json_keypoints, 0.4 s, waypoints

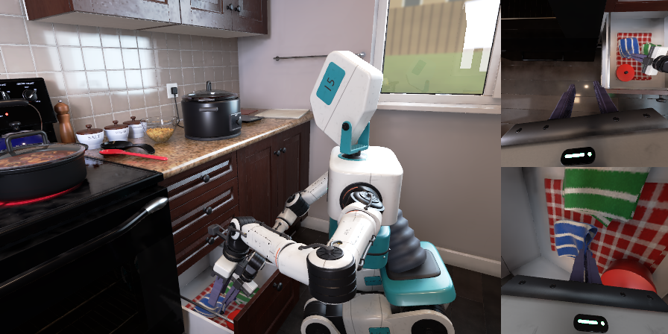R 557 11 245, 54 8 -84, -82 29 -50, 4. L 443 341 580, 37 -5 -93, -13 -99 0, 45. Base. Camera 116 1051 1226, 27 -91 -31, -96 -27 -3
{"right": {"points": [493.0, 0.8, 346.1, 567.3, 7.4, 251.3, 547.5, 14.3, 239.4]}, "left": {"points": [398.9, 346.8, 691.4, 438.8, 308.9, 579.9, 447.1, 373.7, 580.0]}, "base": [0.0, 0.0, 0.000]}

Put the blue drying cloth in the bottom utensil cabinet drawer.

{"right": {"points": [488.4, 1.9, 339.6, 556.8, 10.2, 240.8, 540.0, 15.9, 231.7]}, "left": {"points": [398.7, 347.2, 691.6, 438.5, 309.6, 579.9, 446.8, 374.5, 580.2]}}
